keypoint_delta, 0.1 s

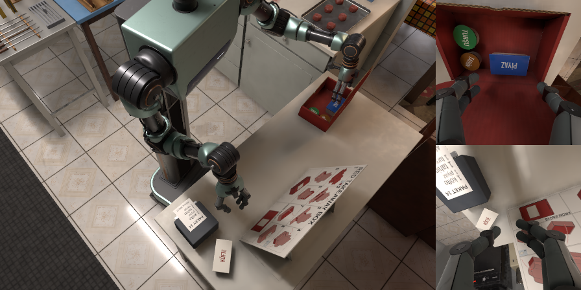R 66 993 332, 17 95 -27, 89 -4 45, 25, tips 0 -22 146, 12 21 147, -12 21 147. L 554 1062 867, 16 98 -14, 64 0 77, 98, tips 0 58 146, 12 -57 147, -12 -57 147. Base. Camera 2024, 1 87 49, 100 -1 0

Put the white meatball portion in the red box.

R500500500504500502496500498t500500500i500500500m500500500 L491492496506499514496499490t500509500i500491500m500491500 B500500500
